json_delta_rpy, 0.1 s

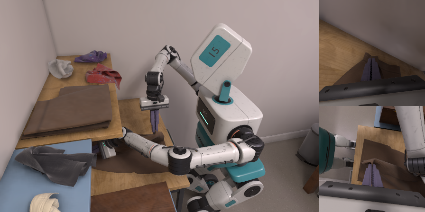R 397 -8 922, -1 16 -99, 100 4 0, 4. L 749 -10 800, 80 -19 -57, 24 -77 59, 2. Base. Camera 546 756 1575, -18 -81 -55, -98 20 3

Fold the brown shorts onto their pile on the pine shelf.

{"right": {"position": {"x": -0.3, "y": 0.8, "z": -0.6}, "rotation": {"roll": 0.2, "pitch": 0.0, "yaw": 0.0}, "grip": 0.00}, "left": {"position": {"x": -0.3, "y": 0.6, "z": -0.5}, "rotation": {"roll": -0.2, "pitch": 0.2, "yaw": 0.2}, "grip": 0.01}}
